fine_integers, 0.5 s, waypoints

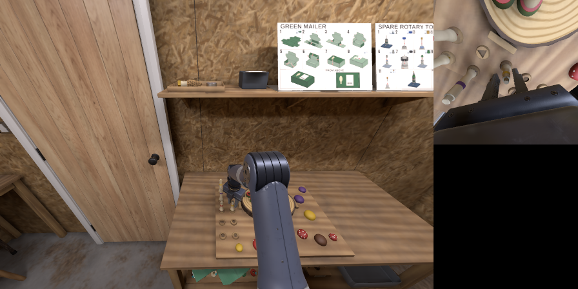R 572 54 81, -1 0 -100, -64 -77 0, 31. Base. Camera 33 152 760, 87 -1 -49, -1 -100 0
57231,5441,8108,-29525,10688,103,3115,0,0,0

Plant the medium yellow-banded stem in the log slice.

57168,5398,8062,-29594,10699,130,16,-17,23,-1
